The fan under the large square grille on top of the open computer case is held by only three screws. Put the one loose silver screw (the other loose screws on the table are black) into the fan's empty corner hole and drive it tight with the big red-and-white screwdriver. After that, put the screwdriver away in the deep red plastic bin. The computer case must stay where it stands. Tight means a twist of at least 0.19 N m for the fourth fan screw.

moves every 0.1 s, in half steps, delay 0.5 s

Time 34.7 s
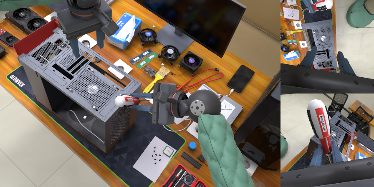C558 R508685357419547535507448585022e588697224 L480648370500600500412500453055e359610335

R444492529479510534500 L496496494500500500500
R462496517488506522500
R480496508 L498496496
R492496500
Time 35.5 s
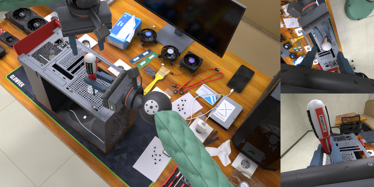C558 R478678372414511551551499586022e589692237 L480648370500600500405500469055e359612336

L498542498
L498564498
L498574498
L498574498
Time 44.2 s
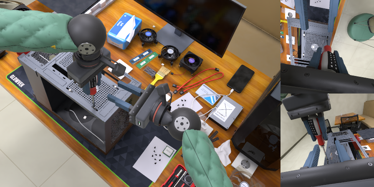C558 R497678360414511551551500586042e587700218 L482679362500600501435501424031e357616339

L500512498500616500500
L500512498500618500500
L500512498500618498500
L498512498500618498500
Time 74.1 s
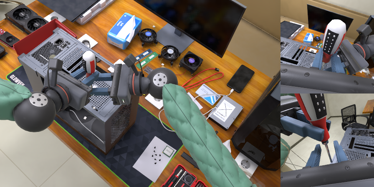C558 R477682366403524509509500600035e588686251 L482668368549537579585500448021e334613340

R566456493 L437522569461476461500
R550462495 L430534599449470453500
R530476496 L432540607447466451500
R516484496 L436538609447462451500
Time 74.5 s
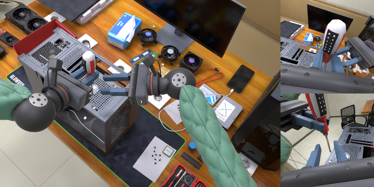C558 R491678365403524509509500600035e589689244 L482668368549538579585498448021e334614340

L440534603451462453500
L438532603451460453500
R498496494 L432532603451458455500
L430532603451456459500e472578512
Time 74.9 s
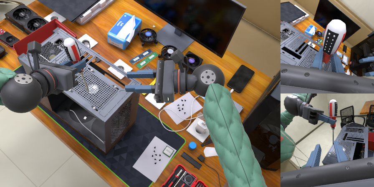C558 R507671363403524509510500600035e589691240 L471672381547546576588465467021e319629348

L426532603451454459500
L426532601453452461500
L422536599453450465500
L425542593454450467500
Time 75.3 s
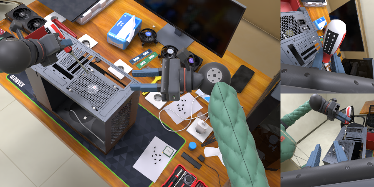C558 R509669363403524509509500600035e589692240 L458681404545558568572432510021e307652354

L425552591456448469500
L433564585458446473500
L439578579458446475500
L449590571458444477500
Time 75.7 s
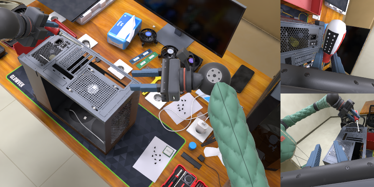C558 R509669363403524509509500600035e589692240 L443688426542569560540427556021e300667356

L455600563460442479500
L463606553462442481500
L469616548462440483500
L477612536464442485500
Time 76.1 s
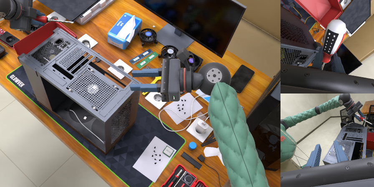C558 R509669363403524509509500600035e589692239 L429700446538578550499446584021e299678357

L486600522470450490500
L488582512478462496500
L494558504488482500500
L496532498496496502500
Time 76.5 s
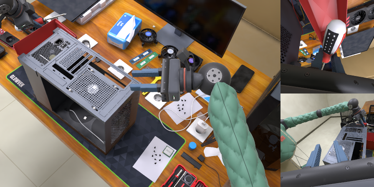C558 R509669363403524509509500600035e589692239 L419721460532586539456476587021e304690358

L498514496
L498498496500500500500
hold
hold
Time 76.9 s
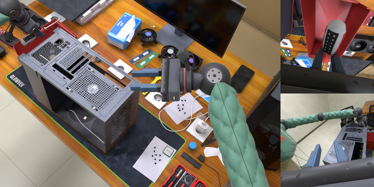C558 R509669363403524509509500600035e589692239 L416743466526592530427499568021e312700359

L500496498
hold
L500496498
hold
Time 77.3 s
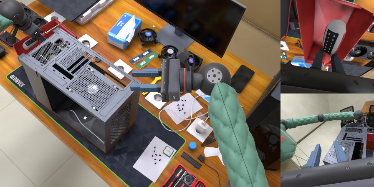C558 R509669363403524509509500600035e589692239 L415748466525593528425500567021e313702359

L500494498
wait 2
L498524496
L498554494
L498582494
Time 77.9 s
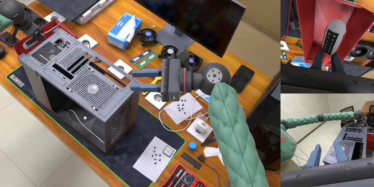C558 R509669363403524509509500600035e589692239 L416748466525593528426500567021e313702359

L498590496
L498590498
L498582498
L498568496
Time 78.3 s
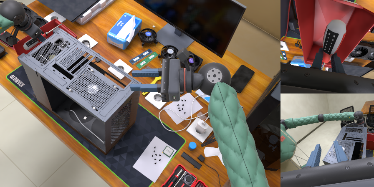C558 R509669363403524509509500600035e589692239 L416751466525593528426500567021e314703359

L498554496
L498536498
L498524498
L498512498
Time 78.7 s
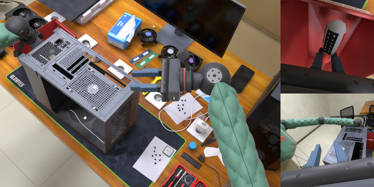C558 R509669363403524509509500600035e589692239 L416770466525593528426500567021e315712358

L498504498
hold
hold
L498498498500500500519
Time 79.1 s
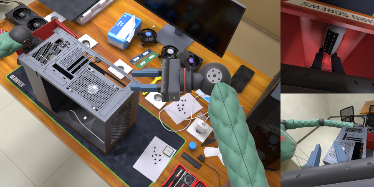C558 R509669363403524509509500600035e589692239 L416782466525593528426500567021e317718356

hold
hold
hold
L498486498
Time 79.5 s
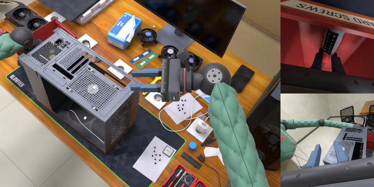C558 R509669363403524509509500600035e589692239 L416783466525593528426500567021e317719356

L498470498
L498440498
L498410496
L498388496
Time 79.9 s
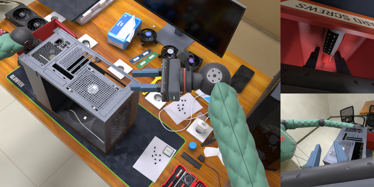C558 R509669363403524509509500600035e589692239 L416783466525593528426500567041e317719356

L498380498
L500380498
L500384498
L498400496
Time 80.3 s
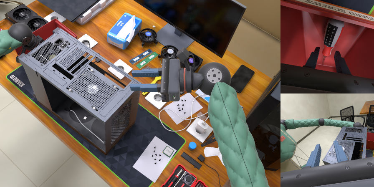C558 R509669363403524509509500600035e589692239 L416775466525593528426500567040e316716357

L498422496
L498452498
L500474498
hold
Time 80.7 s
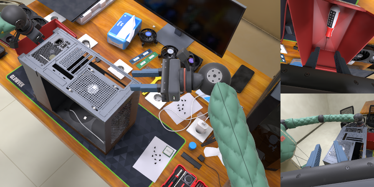C558 R509669363403524509509500600035e589692239 L416752466525593528426499567040e314705359

hold
hold
hold
hold
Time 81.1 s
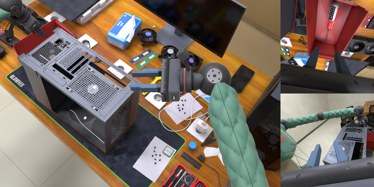C558 R509669363403524509509500600035e589692239 L416738466525593528426500567040e313697359

L496498496
hold
hold
hold
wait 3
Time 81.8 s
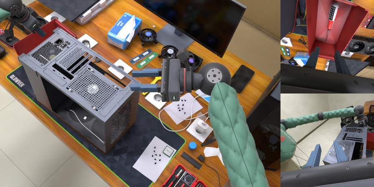C558 R509669363403524509509500600035e589692239 L416738466525593528426500567040e313696360

hold
hold
hold
hold
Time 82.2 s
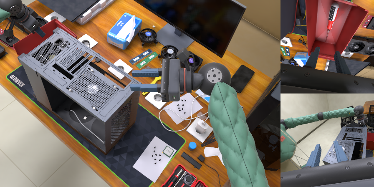C558 R509669363403524509509500600035e589692239 L416738466525593528426500567040e313697359

hold
hold
hold
hold
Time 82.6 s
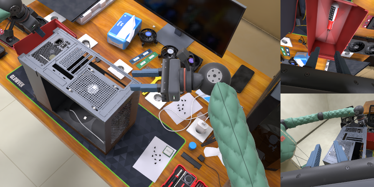C558 R509669363403524509509500600035e589692239 L416738466525593528426500567040e313697359

done
